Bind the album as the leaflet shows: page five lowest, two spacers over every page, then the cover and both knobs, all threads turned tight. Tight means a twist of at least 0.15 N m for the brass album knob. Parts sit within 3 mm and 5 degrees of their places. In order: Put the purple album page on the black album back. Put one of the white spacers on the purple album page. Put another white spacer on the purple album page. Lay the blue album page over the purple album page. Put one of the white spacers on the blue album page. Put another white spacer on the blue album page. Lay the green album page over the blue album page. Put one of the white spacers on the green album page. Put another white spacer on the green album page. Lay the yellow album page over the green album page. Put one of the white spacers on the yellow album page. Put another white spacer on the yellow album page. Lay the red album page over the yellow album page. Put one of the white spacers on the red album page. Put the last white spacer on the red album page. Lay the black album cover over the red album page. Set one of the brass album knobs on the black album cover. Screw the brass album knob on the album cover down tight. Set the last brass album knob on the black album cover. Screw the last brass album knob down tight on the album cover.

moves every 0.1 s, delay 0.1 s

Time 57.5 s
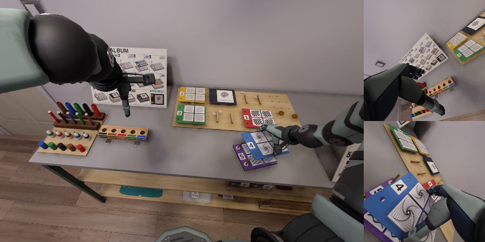C551 R587644338500600501478499598081t513480598i518595601m503597601r488610592e589532292 L462577330500600500522500402080t513510603i518411604m503411605r489410602e429509251

hold
hold
hold
hold
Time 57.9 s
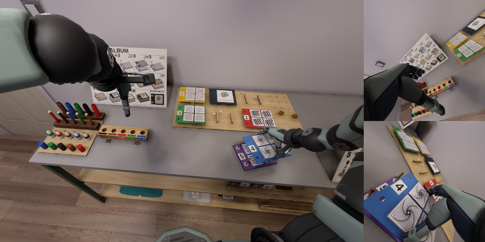C551 R587644337500600500478500597081t513480598i518595601m503597601r488610592e589532291 L462577330500600500522500402080t513510603i518411604m503411605r489410602e429509251

R491499499501500500500
R483499499502501500500
R485500498502501500500
R490501498
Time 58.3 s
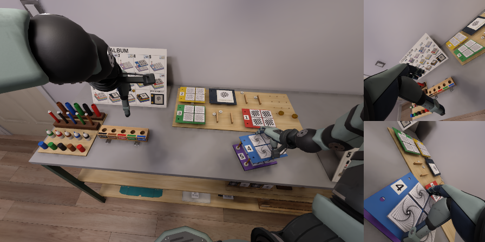C551 R582645337500600502479498598081t513480598i518595601m503597601r488610592e588532292 L462577330500600500522500402080t513510603i518411604m503411605r489410602e429509251

R495502499
R499502499
R500501499
R499501499
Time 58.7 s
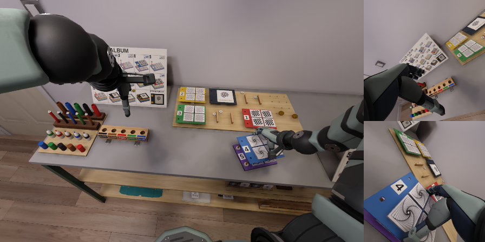C551 R581646337500600502479498598081t513480598i518595601m503597601r488610592e588533293 L462577330500600500522500402080t513510603i518411604m503411605r489410602e429509251

R499503499
R500505499
R500504499
hold
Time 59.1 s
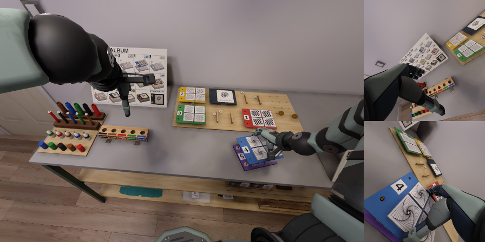C551 R581648337500600503479497598081t513480598i518595601m504597602r488610592e589535294 L462577330500600500522500402080t513510603i518411604m503411605r489410602e429509251

hold
hold
R498499498500500498500
R498499498501500496500
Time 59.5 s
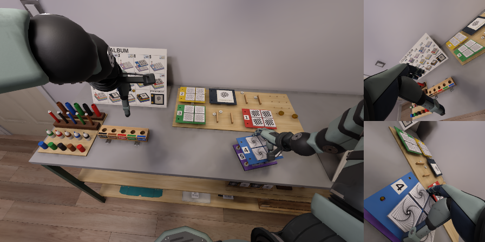C551 R581648337501600503479498598081t513480598i518595601m504597602r488610592e588535294 L462577330500600500522500402080t513510603i518411604m503411605r489410602e429509251

R498501499501500497500
R499502499
R500503499
R500503499
